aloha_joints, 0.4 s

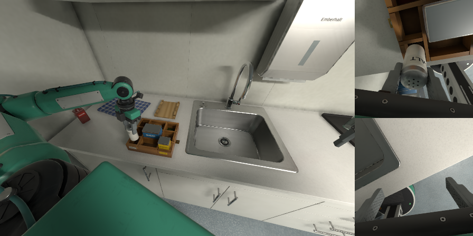R joints 105 58 -95 92 -82 97 -146, 611 -388 217, 0 0 -100, 0 -100 0, 110. L joints 101 90 -97 132 98 -100 38, 350 423 134, -15 2 -99, -8 -100 -1, 41. Torso joints 670. Base. Camera 127 41 558, 64 36 -68, 49 -87 0
[1.754, 1.569, -1.687, 2.300, 1.703, -1.747, 0.666, 0.37, 1.825, 1.008, -1.653, 1.601, -1.431, 1.698, -2.545, 1.00, 0.670, 0.000, 0.000, 0.000]

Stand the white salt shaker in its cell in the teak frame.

[1.743, 1.584, -1.692, 2.312, 1.692, -1.729, 0.652, 0.01, 1.824, 1.008, -1.653, 1.600, -1.431, 1.698, -2.545, 1.00, 0.671, 0.000, 0.000, 0.000]
